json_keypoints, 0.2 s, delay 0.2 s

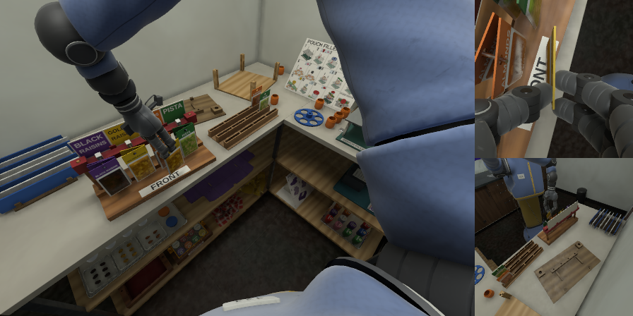R 632 57 191, 10 -18 -98, -81 -58 2, 0, tips 0 -11 176, 15 8 178, -15 9 178. Base. Camera 132 -28 634, 64 -21 -74, -32 -95 0
{"arm": {"points": [619.2, 77.9, 308.0, 639.8, 62.6, 190.3, 623.5, 50.9, 190.7], "thumb": [0.0, -11.1, 176.2], "index": [15.2, 8.4, 178.0], "middle": [-15.2, 9.2, 177.9]}, "base": [0.0, 0.0, 0.000]}

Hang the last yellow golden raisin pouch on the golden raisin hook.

{"arm": {"points": [595.1, 162.6, 306.3, 616.5, 148.0, 188.7, 600.3, 135.7, 189.1], "thumb": [0.0, -3.6, 172.7], "index": [15.2, 1.8, 175.3], "middle": [-15.2, 3.1, 174.7]}, "base": [0.1, -0.1, 0.000]}
